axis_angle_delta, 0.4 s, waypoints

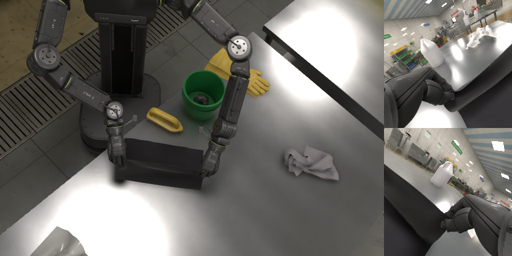R 624 37 133, 32 14 -94, 94 10 34, 0, tips 13 35 105, 19 45 106, 3 40 106, -11 38 103, -23 40 92. L 653 325 133, 14 -24 -96, -96 20 -19, 0, tips 12 -36 104, 18 -41 105, 4 -45 107, -10 -38 103, -24 -40 92. Camera 1313 61 1811, -45 13 -89, 1 99 13

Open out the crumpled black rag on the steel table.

right position: -8.5 1.1 -7.4; rotation: 0.03 0.32 -0.95 4.9; gripper: 0.0; thumb: 0.5 4.0 -2.6; index: -0.4 -2.6 -1.4; middle: 0.2 -1.1 -0.7; ring: 0.0 0.0 0.0; little: 0.0 0.0 0.0
left position: -8.4 1.1 -7.4; rotation: 0.19 0.74 -0.65 4.4; thumb: 0.6 -3.8 -2.6; index: -0.2 2.2 -1.2; middle: 0.1 1.5 -0.9; ring: 0.0 0.0 0.0; little: 0.0 -0.1 0.0
